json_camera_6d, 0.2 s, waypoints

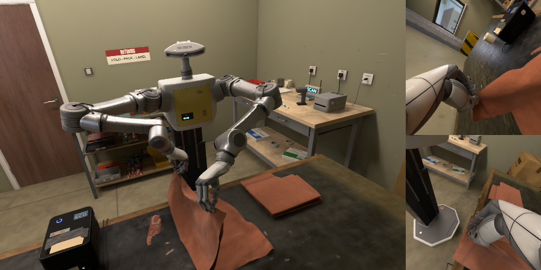R -128 164 1082, -20 80 57, 93 -2 36, 0, tips 18 48 132, 24 61 135, 6 56 133, -11 56 131. L 26 234 725, 11 99 -4, 86 -8 50, 0, tips 18 -46 132, 25 -60 135, 6 -58 134, -11 -56 131. Base. Camera 768, -8 -90 -42
{"right": {"position": [-0.128, 0.164, 1.082], "rotation": [-0.303, -0.601, 0.740, 0.931, -0.020, 0.365], "gripper": 0.000, "thumb": [0.018, 0.048, 0.132], "index": [0.024, 0.061, 0.135], "middle": [0.006, 0.056, 0.133], "ring": [-0.011, 0.056, 0.131]}, "left": {"position": [0.026, 0.234, 0.725], "rotation": [-0.497, 0.086, 0.863, 0.861, -0.076, 0.503], "gripper": 0.000, "thumb": [0.018, -0.046, 0.132], "index": [0.025, -0.060, 0.135], "middle": [0.006, -0.058, 0.134], "ring": [-0.011, -0.056, 0.131]}, "base": [0.000, 0.000, 0.000]}

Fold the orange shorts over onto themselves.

{"right": {"position": [-0.113, 0.164, 1.088], "rotation": [-0.307, -0.593, 0.744, 0.927, -0.012, 0.374], "gripper": 0.000, "thumb": [0.018, 0.058, 0.128], "index": [0.023, 0.053, 0.132], "middle": [0.006, 0.056, 0.132], "ring": [-0.011, 0.056, 0.131]}, "left": {"position": [0.048, 0.235, 0.734], "rotation": [-0.485, 0.067, 0.872, 0.873, -0.028, 0.487], "gripper": 0.000, "thumb": [0.018, -0.056, 0.128], "index": [0.023, -0.052, 0.132], "middle": [0.006, -0.056, 0.133], "ring": [-0.011, -0.057, 0.131]}, "base": [0.000, 0.000, 0.000]}
